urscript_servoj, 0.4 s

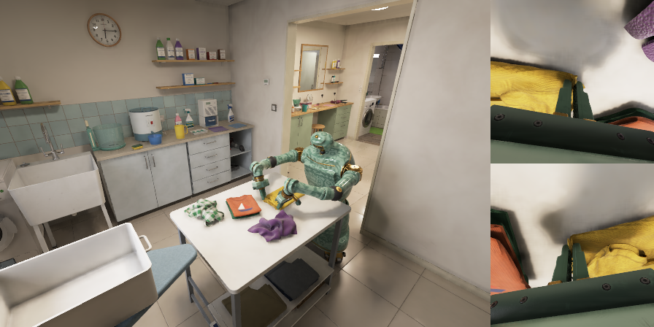R joints 114 8 -65 44 -126 111 88, 739 -49 820, 1 40 -91, -100 -3 -3, 4. L joints 109 15 -58 53 -134 116 89, 734 90 818, 3 -41 -91, 100 4 1, 5. Torso joints 67. Base. Camera 1607 931 1637, -54 -74 -40, -80 60 -2
servoj([1.9827, 0.1469, -1.1374, 0.7729, -2.2027, 1.9418, 1.5291]) # right
rq_move(246) # right
servoj([1.9069, 0.2597, -1.0123, 0.9207, -2.3309, 2.0313, 1.5602]) # left
rq_move(243) # left
set_torso([0.067])
set_base([0.000, 0.000, 0.0000])

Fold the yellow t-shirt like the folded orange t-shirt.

servoj([1.9792, 0.1479, -1.1385, 0.7755, -2.2030, 1.9426, 1.5314]) # right
rq_move(250) # right
servoj([1.9012, 0.2606, -1.0164, 0.9249, -2.3322, 2.0331, 1.5624]) # left
rq_move(255) # left
set_base([0.000, 0.000, -0.0001])
